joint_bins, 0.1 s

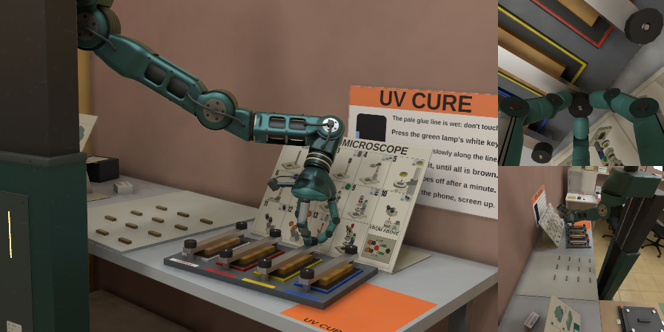R joints 66 53 35 -37 -104 -68, 233 -506 62, 0 0 -100, 100 -3 0, 22, tips 0 -20 151, 17 10 151, -17 10 151. Torso joints 682. Base. Camera -1015 -1041 467, 86 48 -18, 49 -87 2

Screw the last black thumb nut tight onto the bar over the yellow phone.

128 128 127 127 129 127 41 128 127 128 129 129 127 128 128 128 128 128 128 128
